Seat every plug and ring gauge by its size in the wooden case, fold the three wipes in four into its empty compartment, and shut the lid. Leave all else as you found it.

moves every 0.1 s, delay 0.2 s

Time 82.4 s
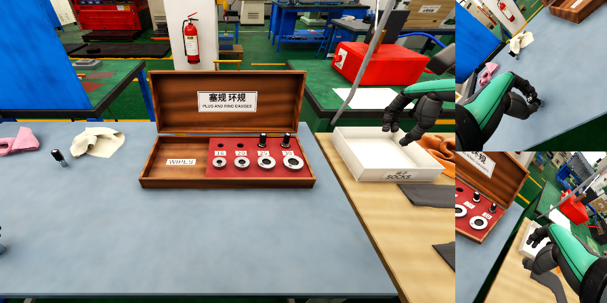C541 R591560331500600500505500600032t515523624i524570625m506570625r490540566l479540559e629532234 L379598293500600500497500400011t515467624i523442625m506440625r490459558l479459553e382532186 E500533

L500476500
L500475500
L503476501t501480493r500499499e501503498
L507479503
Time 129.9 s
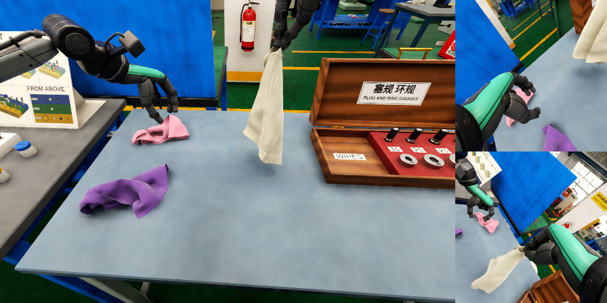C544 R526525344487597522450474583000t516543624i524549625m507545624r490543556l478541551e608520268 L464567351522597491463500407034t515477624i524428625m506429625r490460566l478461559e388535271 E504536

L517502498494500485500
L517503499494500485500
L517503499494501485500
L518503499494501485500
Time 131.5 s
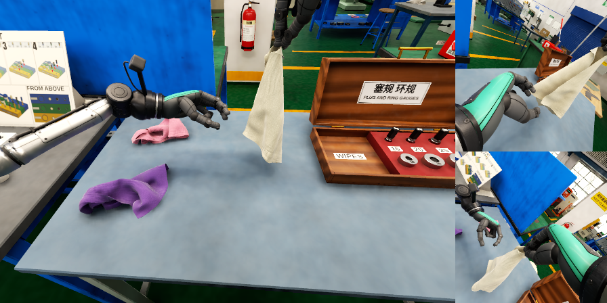C544 R526525344487597522450474583000t516543624i524549625m507545624r490543556l478541551e608520268 L497570348585536462459500409034t515478624i524429625m506429625r490460566l479461560e397557275 E504536

hold
L500500500
hold
hold
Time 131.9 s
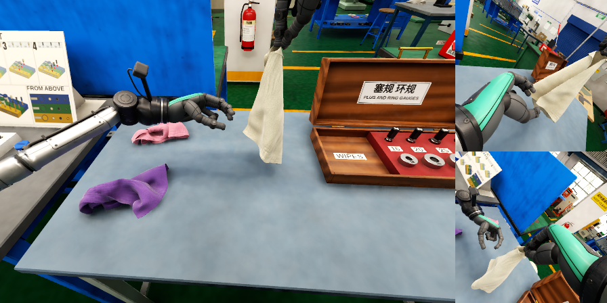C544 R526525344487597522450474583000t516543624i524549625m507545624r490543556l478541551e608520268 L500570348587530461459500409034t515478624i524429625m506429625r490460566l479461560e399560275 E504536

hold
hold
L502500500
L505502501
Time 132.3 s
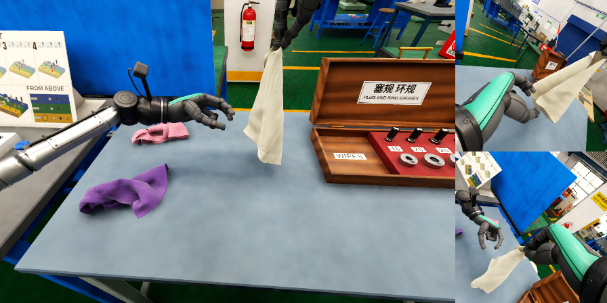C544 R526525344487597522450474583000t516543624i524549625m507545624r490543556l478541551e608520268 L500570348587530461459500409034t515478624i524429625m506429625r490460566l479461560e399560275 E504536

L509504503
L512505504499500500500
L513504503
L512504503
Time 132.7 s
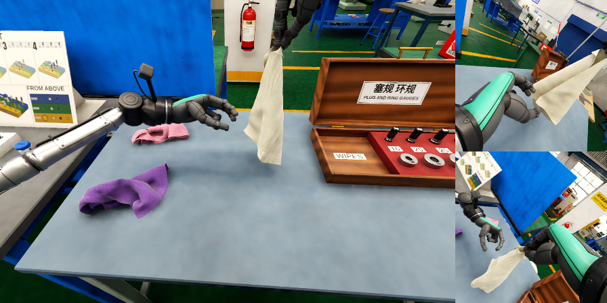C544 R526525344487597522450474583000t516543624i524549625m507545624r490543556l478541551e608520268 L503572349587530461459500409034t515478624i524429625m506429625r490460566l479461560e401561276 E504536

L512504500
L511504498
L510504496
L510503495
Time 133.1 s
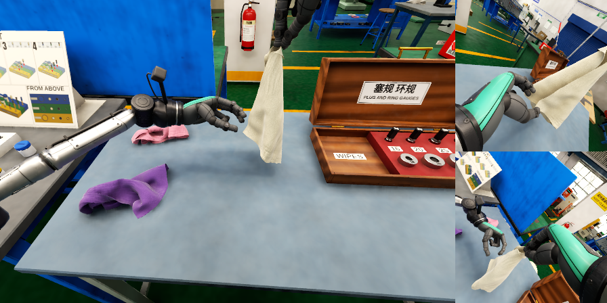C544 R526525344487597522450474583000t516543624i524549625m507545624r490543556l478541551e608520268 L508574349587530461459500409034t515478624i524429625m506429625r490460566l479461560e404562279 E504536

L510503495
L510503495e502498502
L508502496
L505501497
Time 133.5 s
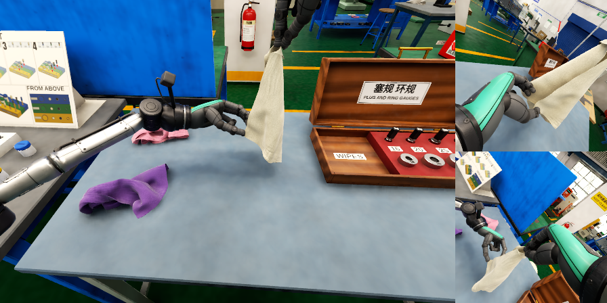C544 R526525344487597522450474583000t516543624i524549625m507545624r490543556l478541551e608520268 L512575347587530461459499409034t515478624i524429625m506429625r490460566l479461560e406563279 E504536

hold
hold
L500500500
hold
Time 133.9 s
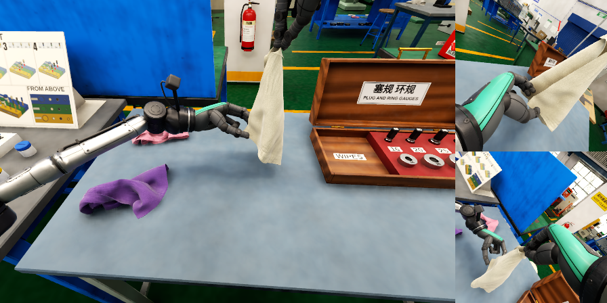C544 R526525344487597522450474583000t516543624i524549625m507545624r490543556l478541551e608520268 L514576347587530461459500409034t515478624i524429625m506429625r490460566l479461560e406563280 E504536

hold
hold
hold
hold
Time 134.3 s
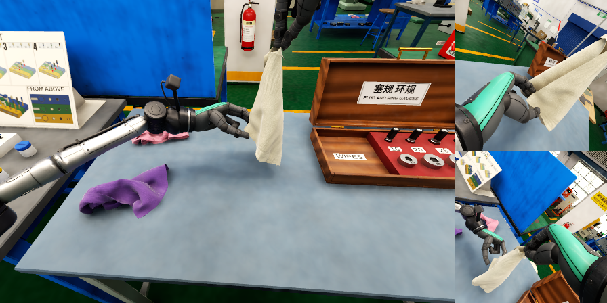C544 R526525344487597522450474583000t516543624i524549625m507545624r490543556l478541551e608520268 L514576347587530461459500409034t515478624i524429625m506429625r490460566l479461560e406563280 E504536

hold
hold
hold
hold
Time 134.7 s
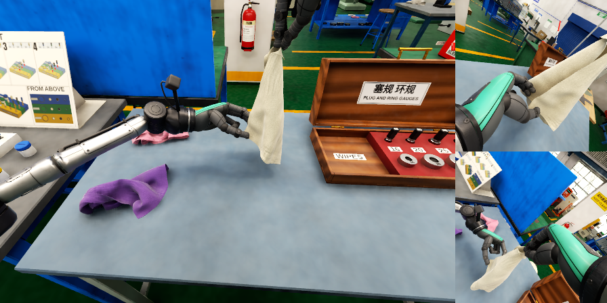C544 R526525344487597522450474583000t516543624i524549625m507545624r490543556l478541551e608520268 L514576347587530461459500409034t515478624i524429625m506429625r490460566l479461560e406563280 E504536

hold
hold
hold
hold
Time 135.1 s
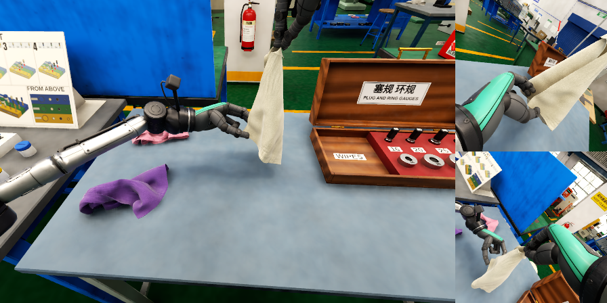C544 R526525344487597522450474583000t516543624i524549625m507545624r490543556l478541551e608520268 L514576347587530461459500409034t515478624i524429625m506429625r490460566l479461560e406563280 E504536

hold
hold
Lt500497500i500502500m500504500
Lt500495500i500504500m500505500
Lt500495500m500506500
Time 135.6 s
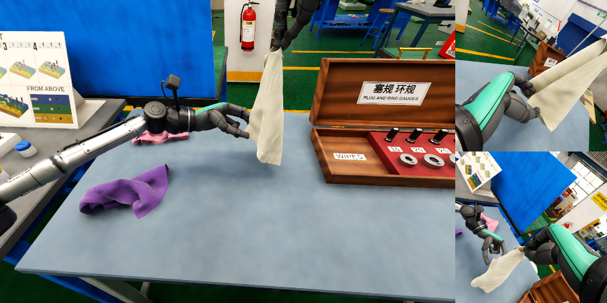C544 R526525344487597522450474583000t516543624i524549625m507545624r490543556l478541551e608520268 L514576347587530461459500409034t515478624i524429625m506429625r490460566l479461560e406563280 E504536

Lt500496500i500504500m500506500
Lt500496500i500504500m500506500
Lt500496500i500504500m500506499
Lt500496500i500504500m500506499
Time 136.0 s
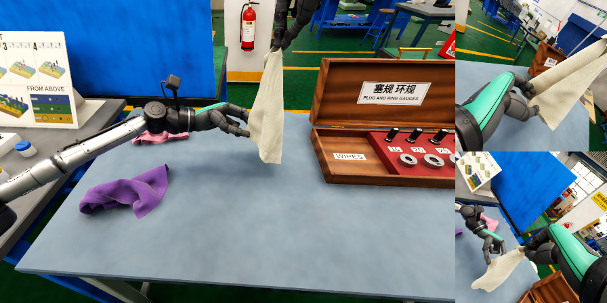C544 R526525344487597522450474583000t516543624i524549625m507545624r490543556l478541551e608520268 L514576347587530461459500409023t515473624i524433625m506436626r490460566l479461560e406563280 E504536

Lt500496500i500504500m500505500
Lt500496500i500504500m500504500
Lt500496500i500504500m500504500
Lt500496500i500504500m500505500
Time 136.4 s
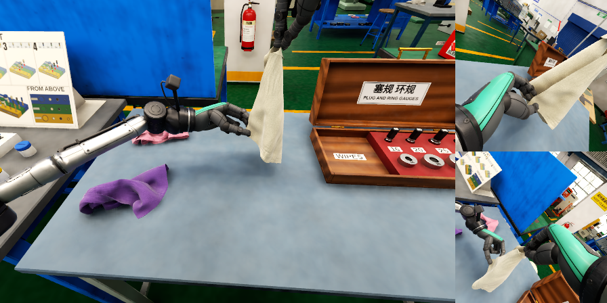C544 R526525344487597522450474583000t516543624i524549625m507545624r490543556l478541551e608520268 L514576347587530461459500409012t515468624i524438625m506443625r490460566l479461560e406563280 E504536

Lt500496500i500504500m500505500
Lt500496500i500504500m500505500
Lt500496500i500504500m500505500
Lt500495500i500505500
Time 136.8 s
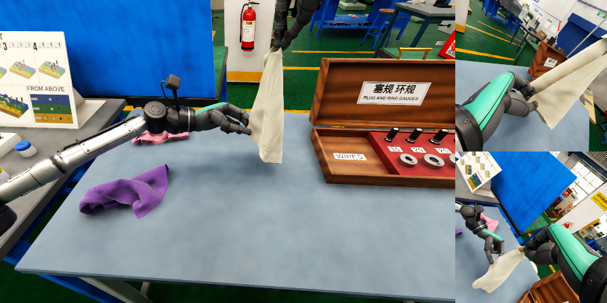C544 R526525344487597522450474583000t516543624i524549625m507545624r490543556l478541551e608520268 L514576347587530461459500409002t515463624i524443625m506449625r490460566l479461560e406563280 E504536

Lt500493500i500505500
Lt500492499i500505500
Lt500496498i500504499
Lt500488496i498505498m499507496r500500499l500500499
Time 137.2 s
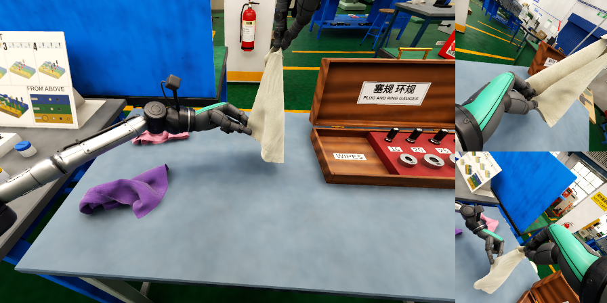C544 R526525344487597522450474583000t516543624i524549625m507545624r490543556l478541551e608520268 L514576347587530461459500409000t515462626i524448626m507450627r490460566l479461560e406563280 E504536

Lt501481493i497506497m498510494r500500497l500500497
Lt501475491i497507497m498511494
Lr500500497l501500497
Lr500500497
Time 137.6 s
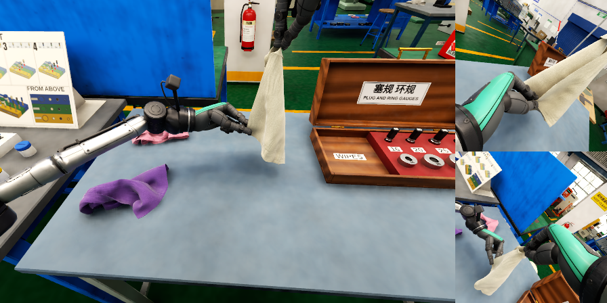C544 R526525344487597522450474583000t516543624i524549625m507545624r490543556l478541551e608520268 L514576347587530461459500409000t515463626i523451625m506452626r490460565l479461558e406563280 E504536

Lr500500497l501499498
Lr500500497l500500498
Lr500500497l500500498
Ll500500498
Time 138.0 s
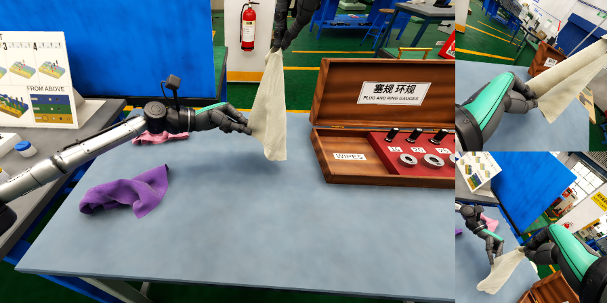C544 R526525344487597522450474583000t516543624i524549625m507545624r490543556l478541551e608520268 L514576347587530461459500409000t515462626i523451625m505455624r490460561l479460555e406563280 E504536

Lr500499498l500499498
Lr500499498
R501499499 L498498499501500502500l500499499
R502499498 L496497498502500503500r499499499l500499499
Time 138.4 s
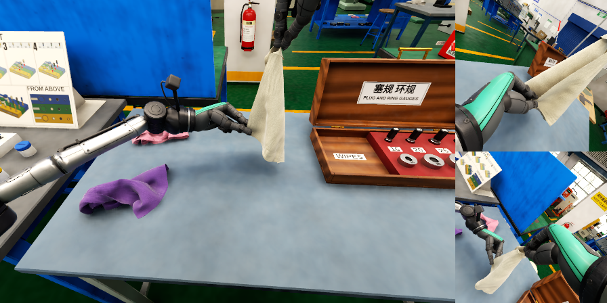C544 R526525344487597522450474583000t516543624i524549625m507545624r490543556l478541551e608520268 L514576347587530461459500409000t515462626i523451625m505455624r490460558l479460552e406563280 E504536

R503498496 L495496497503499504500
R504499496 L494495496503499504500r500499499
R504499495 L493494496503499505500r500498499
R505499495 L492494496504498506500
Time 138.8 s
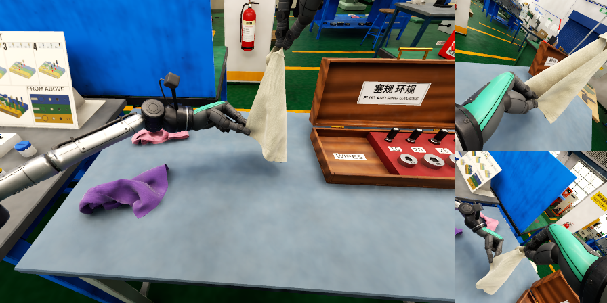C544 R527525343487597522450474583000t516543624i524549625m507545624r490543556l478541551e608520268 L513575346586534462460500408000t515462626i523451625m505455624r490459557l478459551e404560279 E504536

R505499495 L492491496505498507500
R506500495 L491491495505499508500m500506496
R506500494 L490490494505499509500
R506500493 L490490494505498509500
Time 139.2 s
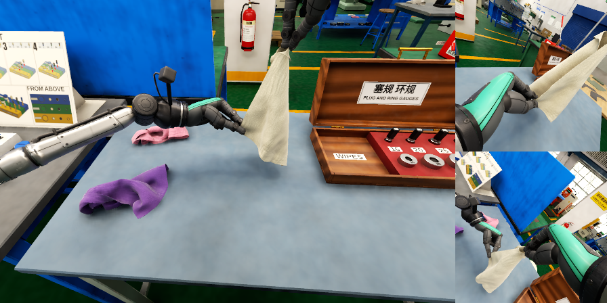C544 R529525341487597522450474583000t516543624i524549625m507545624r490543556l478541551e610520266 L509573344584544467462502408000t515462626i523451625m505455624r490457556l478458551e400555278 E504536

R506500493 L490489494505498509500
R506501493 L490488493506498509500
R507502493 L489487493506498510500
R506502493 L489487493506498511500e491479494
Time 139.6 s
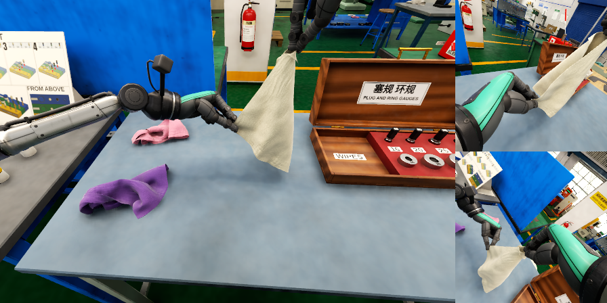C544 R532525339487597522450474583000t516543624i524549625m507545624r490543556l478541551e613521263 L505569342578557473464505407000t515462626i523451625m505456624r490457556l478458551e395546276 E504536

R506503493 L490486492507498511500
R506503493 L491485492507498511500
R505503492 L491485492506498511500
R505504492 L491484492507498511500
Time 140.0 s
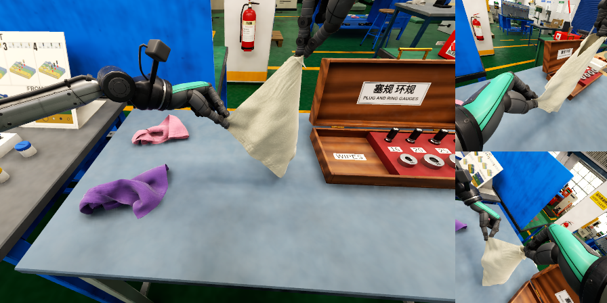C544 R535526336487597522450474583000t516543624i524549625m507545624r490543556l478541551e615522260 L500564340569570482466509406000t515462626i523451625m505456624r490457556l478458551e391538273 E504536

R505504493 L491484492507497511500
R504504493 L492484492506497511500
R503505493 L493484492506498511500
R503505493 L493484492507498511500
